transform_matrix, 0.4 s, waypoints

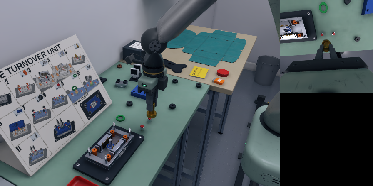R 449 175 968, -1 0 -100, -1 -100 0, 19. Base. Camera 157 808 1467, 39 -74 -54, -88 -48 1
matrix: 1.000 -0.005 -0.008 0.449 -0.005 -1.000 0.001 0.175 -0.008 -0.001 -1.000 0.968; gripper: 0.019
base: 0.000 0.000 0.000

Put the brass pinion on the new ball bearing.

matrix: 1.000 -0.005 -0.002 0.503 -0.005 -1.000 0.004 0.316 -0.002 -0.004 -1.000 0.984; gripper: 0.000
